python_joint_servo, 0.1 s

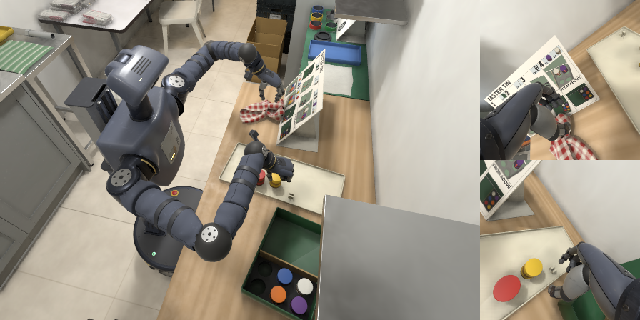R joints 99 29 -93 110 65 -71 66, 527 -13 126, 0 -1 -100, 93 36 0, 33, tips 15 13 125, 15 79 126, 6 44 74, -10 40 66, -22 40 60. L joints 68 78 -41 127 77 -89 44, 450 329 205, 0 0 -100, -100 0 0, 40, tips 15 -19 124, 21 -74 125, 4 -75 125, -12 -75 122, -28 -77 109. Torso joints 580. Base. Camera 470 -594 1002, -10 58 -81, 99 16 0
right.servo_j([1.735, 0.503, -1.631, 1.921, 1.126, -1.241, 1.144])
right.gripper.move(0.033)
right.move_thumb(0.015, 0.013, 0.125)
right.move_index(0.015, 0.079, 0.126)
right.move_middle(0.006, 0.044, 0.074)
right.move_ring(-0.010, 0.040, 0.066)
right.move_little(-0.022, 0.040, 0.060)
left.servo_j([1.193, 1.360, -0.709, 2.211, 1.336, -1.559, 0.766])
left.gripper.move(0.040)
left.move_thumb(0.015, -0.019, 0.124)
left.move_index(0.021, -0.074, 0.125)
left.move_middle(0.004, -0.075, 0.125)
left.move_ring(-0.012, -0.075, 0.122)
left.move_little(-0.028, -0.077, 0.109)
torso.move(0.580)
base.move(0.000, 0.000, 0.000)

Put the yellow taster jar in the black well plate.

right.servo_j([1.705, 0.405, -1.639, 1.884, 1.084, -1.242, 1.201])
right.move_thumb(0.015, 0.014, 0.125)
right.move_little(-0.022, 0.040, 0.059)
left.servo_j([1.192, 1.359, -0.710, 2.212, 1.334, -1.559, 0.768])
left.move_index(0.021, -0.075, 0.125)
left.move_middle(0.004, -0.074, 0.125)
left.move_little(-0.027, -0.077, 0.109)
torso.move(0.581)
